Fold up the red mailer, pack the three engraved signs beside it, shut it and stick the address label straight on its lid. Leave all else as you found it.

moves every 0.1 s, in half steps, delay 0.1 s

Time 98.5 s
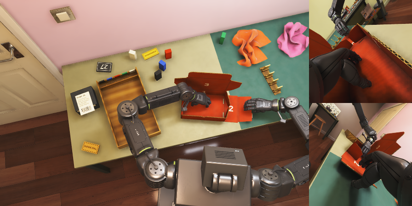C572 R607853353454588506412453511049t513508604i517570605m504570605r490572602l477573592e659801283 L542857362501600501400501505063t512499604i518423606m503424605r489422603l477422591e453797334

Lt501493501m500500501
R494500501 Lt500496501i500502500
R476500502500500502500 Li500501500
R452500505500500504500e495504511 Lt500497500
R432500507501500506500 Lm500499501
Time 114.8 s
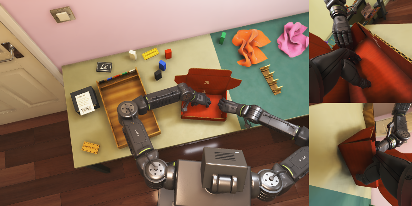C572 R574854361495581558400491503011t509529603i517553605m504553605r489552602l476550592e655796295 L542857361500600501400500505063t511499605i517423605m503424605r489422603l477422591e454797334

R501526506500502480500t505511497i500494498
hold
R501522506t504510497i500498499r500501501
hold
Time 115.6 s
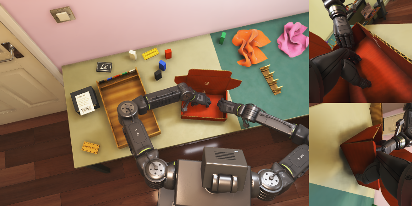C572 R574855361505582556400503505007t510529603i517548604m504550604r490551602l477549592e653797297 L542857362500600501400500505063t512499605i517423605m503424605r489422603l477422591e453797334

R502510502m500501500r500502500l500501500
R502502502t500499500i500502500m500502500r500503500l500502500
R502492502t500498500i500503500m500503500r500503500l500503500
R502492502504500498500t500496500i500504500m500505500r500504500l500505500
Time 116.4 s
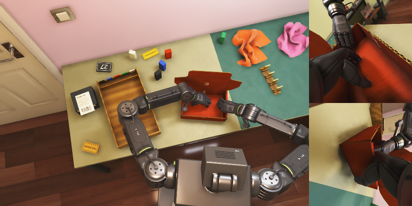C572 R575854361506582557400504505023t511521604i517556605m504558605r490559602l476560592e654797296 L542857362500600501400500505063t512500605i518423605m503424605r489422603l477422591e453797334

Rt501499500m500501500l500501500
Ri500501500m500501500
hold
R498502500
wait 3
R500458500 L496478498
R500414500496502502500 L496434498
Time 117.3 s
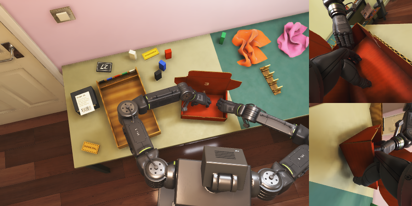C572 R575854361506582558400504505028t512519604i517560605m504560605r490560602l477562592e654797296 L542857362500600501400500505063t512500605i518423605m503424605r489422603l477422591e453797334

R502380500488512505500 L498388498500494500500
R507374491479522508500 L493362495500488500500t500501500i500499500e478432504
R524388478471528511500 L477368488500482500500e461432492
R524426478477522510500 L473410489e467452489
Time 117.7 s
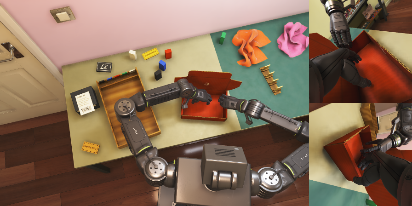C572 R575839361507585553400502510028t512519604i517560605m504560605r490560602l477562592e656790296 L541843362500600501400500502063t512498605i517423605m503422606r489422603l477422591e451791335

L479454492
R505490493
L498498498500498500500
R500500498
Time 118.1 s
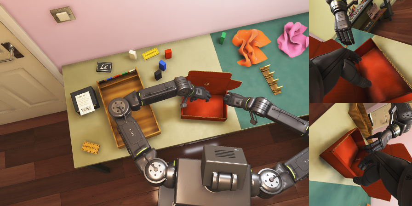C572 R578830358507590543402499519028t512519604i517560605m504560605r490560602l477562592e658785293 L538832361500600500400500497064t512499605i517422605m503422606r489422603l477422591e446784333

hold
hold
hold
R509486489496504500500 L489482495500496500500
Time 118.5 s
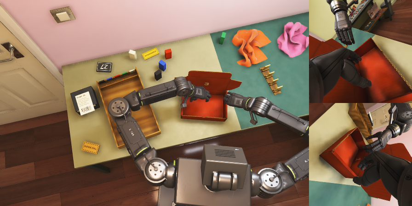C572 R578830358507590543402499519028t512519604i517560605m504560605r490560602l477562592e658785293 L538832361500600501400500496064t512499605i517422605m503422606r489422603l477422591e446784333

R522474480490510503500 L475468490500492500500
R546466459481520508500 L438458480500486500500
R567466443473526511500 L404462469500482500500
R582468432469532513500 L380468462498478500500
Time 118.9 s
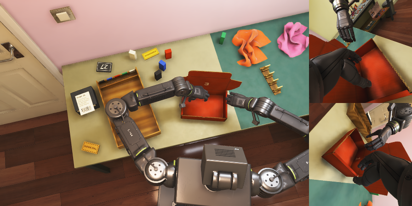C572 R581827356508592539403498524028t512519604i517560605m504560605r490560602l477562592e660783290 L534828360500600501400500492064t512499605i517422605m503422606r489422603l477422591e442782331

R587468427467532513500 L369472459498476500500
R589470427465534514500 L367476459498476500500
R591470427465532514500 L365476459498476502500
R593470426465534514500 L365476459498476502500
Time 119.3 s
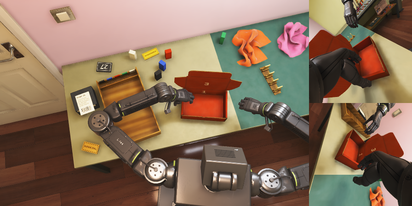C572 R595822344506598521409496541028t512519604i517560605m504560605r490560602l477562592e666779273 L514823354501600500402501479064t512499605i517422605m503422606r489422603l477422591e426780316

R588472431467532511500 L365476459498474502500
R563480449475522509500 L365476459500474500500
R535488470 L372478463500476500500
R513496489 L407484473
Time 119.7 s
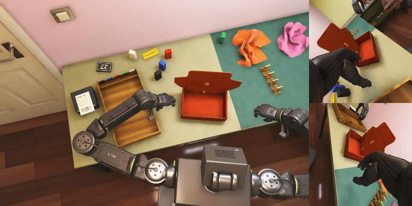C572 R609818332501600503418499557028t512519604i517560605m504560605r490560602l477562592e668776257 L493819347500600500406501466064t512499605i517422605m503422606r489422603l477422591e413777294

R504498498498502500500 L448492485498492502500
hold
hold
hold
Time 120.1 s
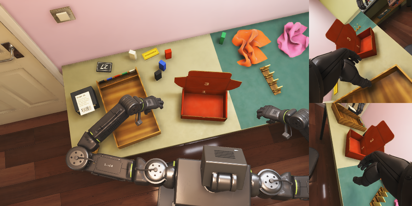C572 R610817331500600500419500558028t512519604i517560605m504560605r490560602l477562592e668775255 L481817344500600500409500459064t512499605i517422605m503422606r489422603l477422591e410775281

hold
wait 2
R500500496
hold
hold
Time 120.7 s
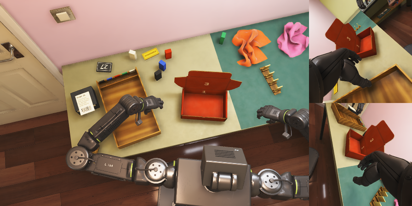C572 R610817331500600500419500558028t512519604i517560605m504560605r490560602l477562592e668775255 L481817344500600500409500459064t512499605i517422605m503422606r489422603l477422591e410775281

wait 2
Lm500501500
Lt500503500i499497500m500511498r500505499l500499500
Lt500507500i497492500m500530485r500525492l502515502
Lt500509499i496493500m501535469r501541474l505538492
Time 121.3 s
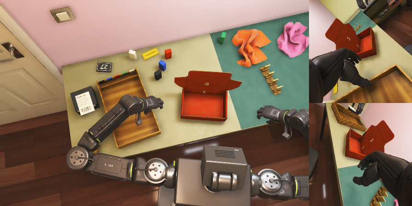C572 R610817331500600500419500558028t512519604i517560605m504560605r490560602l477562592e668775255 L481817344500600500409500459064t512500605i517422605m503426605r489423602l477422591e410775281

Lt501508498i497493498m502526462r502535462l506544470
Lr502517464l503526460
Lr501504480l501506470
Lm500501496r500500495l500499489
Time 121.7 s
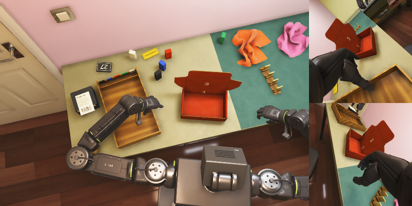C572 R610817331500600500419500558028t512519604i517560605m504560605r490560602l477562592e668775255 L481817344500600500409500459059t513509603i513414605m505462566r491466564l483469564e410775281

R502498498 Lr500500498l501500497
Lr500500498l500500498
hold
hold
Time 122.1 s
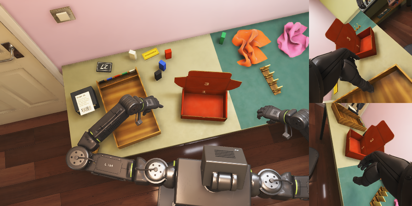C572 R611817331500600500419500558028t512519604i517560605m504560605r490560602l477562592e668775255 L481817344500600500409500459059t513511603i513414605m505463563r492467556l482468551e410775281

L500498498
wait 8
L460504482500486500500t500495501i500502500
Re502500500 L422508464500472500500t500490499i500505500e490496399
L388512449500462500500t500491498i500504499
L380512444500458500500t500493496
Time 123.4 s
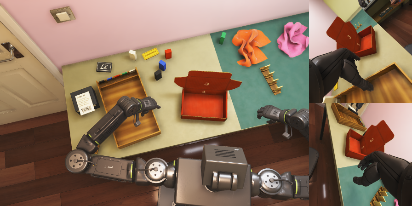C572 R611817331500600500419500558028t512519604i517560605m504560605r490560602l477562592e668775255 L476818342500600500411500454052t513505604i513419606m505463563r492467556l482468551e409775275

L378514444500458500500
L378514444500458500500t500498499i500502497
L378514444500458500500t500495500i500506500m500500499r500499498l500499498
R500500498 L378512444500458500500t499500499i499501497m501500500r500500499l500500499e537500388
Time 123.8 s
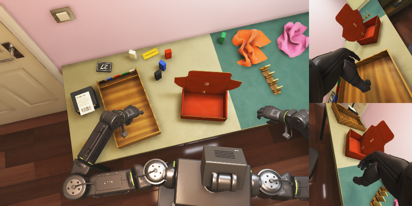C572 R610817331500600500419500558028t512519604i517560605m504560605r490560602l477562592e668775255 L457820334500600500425500434044t513498600i513421604m505463563r492467556l482468551e411773251

L378512444498458502500t500499499i499500500m501500500
L376514444498458502500t500496500i500504501m500500498r500500499l500500499
L378514444498458502500t499502500i500500498m499500500r500500501l500500501
L378514444500456500500i500498497r500500501
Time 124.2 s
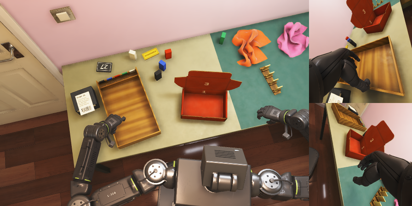C572 R610817331500600500419500558028t512519604i517560605m504560605r490560602l477562592e668775255 L437822325500600500442500418039t513495600i512424603m506463562r492467555l482467549e417773234

L378514444500456500500t500504499i500497497
L378514444500458502500
L378514446498464502500e521512470
L380520448498472502500
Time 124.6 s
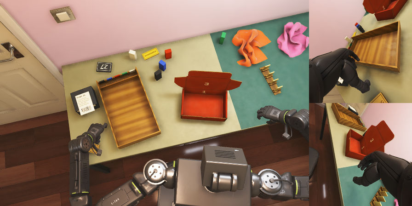C572 R610817331500600500419500558028t512519604i517560605m504560605r490560602l477562592e668775255 L417825316501600501464501407043t512498599i513423600m505463562r492467556l482467550e423773223

L393542454
L412570463500492502500
L443600476
L473612489
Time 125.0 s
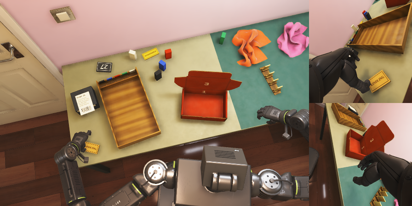C572 R610817331500600500419500558028t512519604i517560605m504560605r490560602l477562592e668775255 L399831308501600500476500403043t513499599i513423600m505463562r492467556l482467551e425777221

L491586495
L500548500
hold
hold
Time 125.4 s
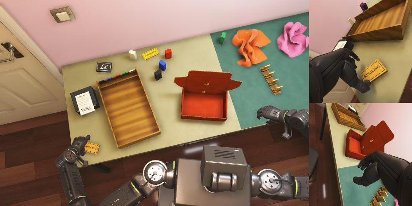C572 R610817331500600500419500558028t512519604i517560605m504560605r490560602l477562592e668775255 L395846306500600500476500403043t513499599i513423600m505463562r492467556l482467551e424783223

hold
L502518498
L504540498
L504556498
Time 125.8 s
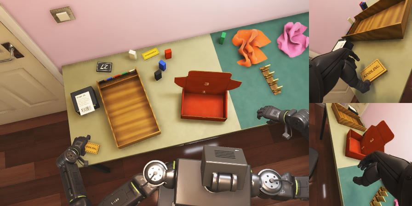C572 R610817331500600500419500558028t512519604i517560605m504560605r490560602l477562592e668775255 L395846306500600500476500403043t513499599i513423600m505463562r492467556l482467551e423783223

L504560498
L502550498
L502536500
hold
